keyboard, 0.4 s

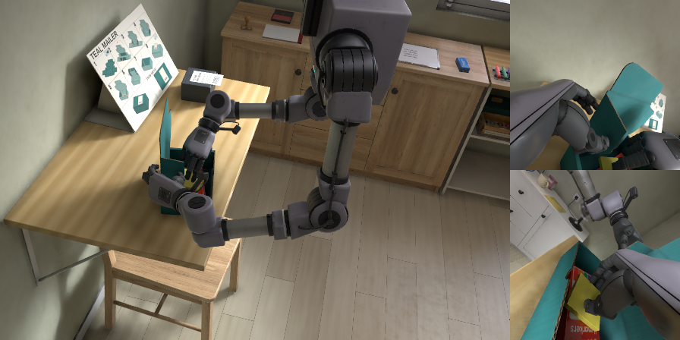R -79 1084 1208, -28 94 -19, -18 -25 -95, 30, tips 15 25 124, 23 70 125, 5 70 125, -11 40 66, -27 38 59. L -145 997 1107, 0 39 92, 99 14 -5, 50, tips 14 -13 125, 23 -78 126, 5 -78 125, -11 -40 66, -27 -38 59. Base. Camera 2133, 6 66 75, 100 -10 0

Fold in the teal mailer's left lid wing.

R> z17 thumb 1 -2 0 L> a7 r3 w18 x50 thumb 3 -36 -13 index -2 21 -5 middle 0 18 -6 ring 0 0 -4 little 0 0 -3
